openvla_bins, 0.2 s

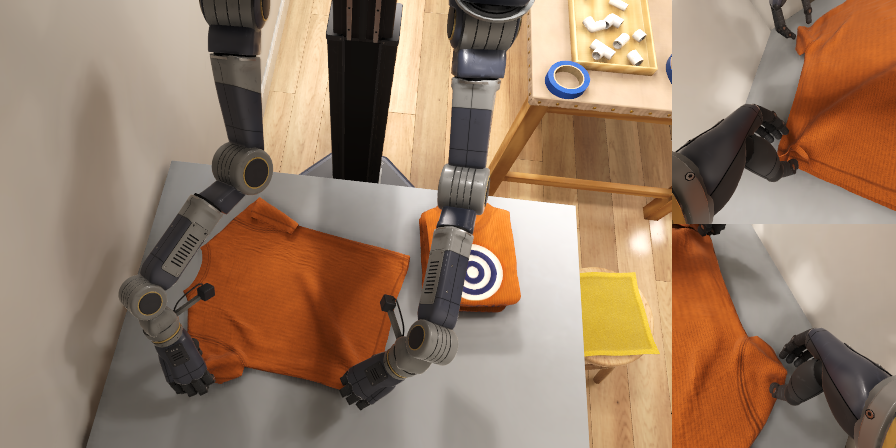R -279 297 1040, 1 38 92, 44 83 -35, 42, tips 15 18 125, 21 75 125, 4 75 125, -12 75 122, -28 78 109. L 58 317 1028, 1 39 92, 90 -41 16, 42, tips 15 -18 124, 21 -75 125, 4 -75 125, -12 -76 122, -28 -77 109. Base. Camera 1890, -1 -39 -92

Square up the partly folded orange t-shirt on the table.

129 126 125 128 132 138 111 128 128 128 128 128 128 128 128 128 128 128 128 128 128 128 128 127 126 128 123 117 112 128 128 128 128 128 128 128 128 128 128 128 128 128 128 128 128 128 128
